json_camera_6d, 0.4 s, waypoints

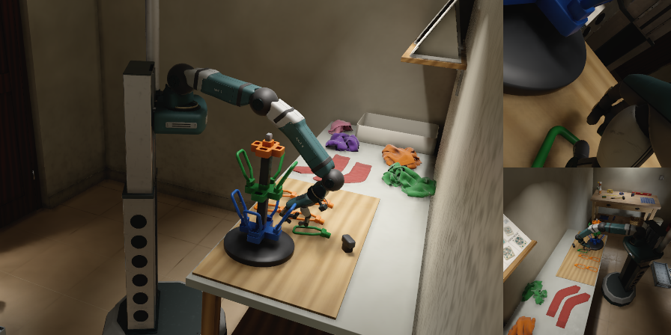R 157 209 1716, -3 88 48, -94 -19 29, 14, tips 17 27 106, 17 68 107, 6 43 74. Base. Camera 1727, 7 -92 -39
{"arm": {"position": [0.157, 0.209, 1.716], "rotation": [-0.343, 0.441, -0.829, -0.939, -0.192, 0.287], "gripper": 0.014, "thumb": [0.017, 0.027, 0.106], "index": [0.017, 0.068, 0.107], "middle": [0.006, 0.043, 0.074]}, "base": [0.000, 0.000, 0.000]}

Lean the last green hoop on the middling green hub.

{"arm": {"position": [0.155, 0.221, 1.721], "rotation": [-0.344, 0.442, -0.829, -0.938, -0.192, 0.287], "gripper": 0.007, "thumb": [0.017, 0.031, 0.106], "index": [0.017, 0.063, 0.107], "middle": [0.006, 0.044, 0.074]}, "base": [0.000, 0.000, 0.000]}
